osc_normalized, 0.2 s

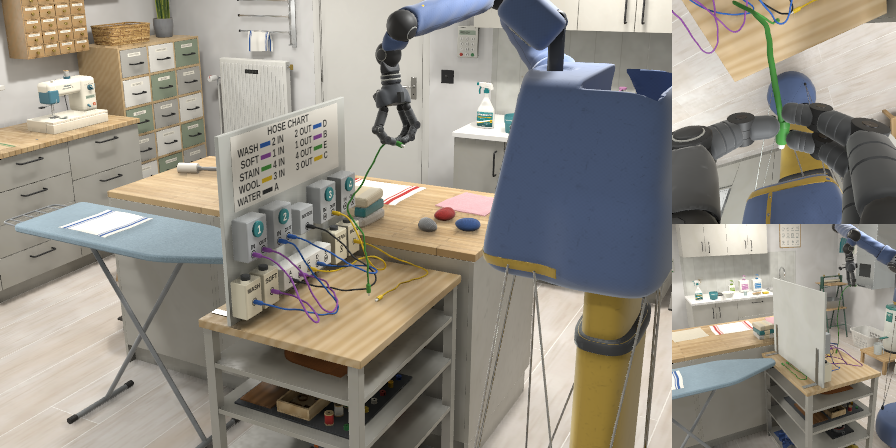R 565 -182 567, -15 8 -98, -46 -89 -1, 4, tips 0 -16 159, 15 7 162, -15 13 161. Base. Camera -515 1993 1134, 49 -81 -32, -86 -51 -2

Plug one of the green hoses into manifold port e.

[0.022, -0.037, 0.039, -0.006, 0.009, -0.056, 1.00, 0.000, 0.007, 0.000, 0.000, 0.000, 0.000, 0.000, 0.000, 0.000, 0.000, 0.000, 0.000]
